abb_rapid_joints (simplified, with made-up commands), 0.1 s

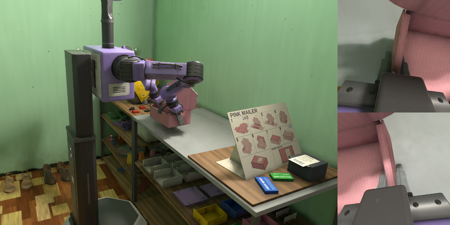R joints 94 38 56 122 -113 -75 121, 448 -115 83, 43 0 -90, 1 -100 0, 13. L joints 94 38 56 122 -113 -75 122, 448 115 82, 43 0 -90, 1 -100 0, 13. Torso joints 778. Base. Camera -451 -1488 649, 49 82 -30, 87 -50 4
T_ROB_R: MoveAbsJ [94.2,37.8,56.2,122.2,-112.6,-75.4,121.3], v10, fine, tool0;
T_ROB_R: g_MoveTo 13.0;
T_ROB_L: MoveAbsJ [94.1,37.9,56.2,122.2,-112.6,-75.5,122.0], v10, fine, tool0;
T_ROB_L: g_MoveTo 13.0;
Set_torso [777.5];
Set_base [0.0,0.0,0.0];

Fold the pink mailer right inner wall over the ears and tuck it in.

T_ROB_R: MoveAbsJ [94.2,37.5,56.4,122.1,-112.2,-75.5,121.4], v150, fine, tool0;
T_ROB_R: g_MoveTo 4.1;
T_ROB_L: MoveAbsJ [94.1,38.2,56.0,122.5,-113.2,-75.2,121.7], v150, fine, tool0;
T_ROB_L: g_MoveTo 6.3;
Set_base [0.0,0.0,3.0];
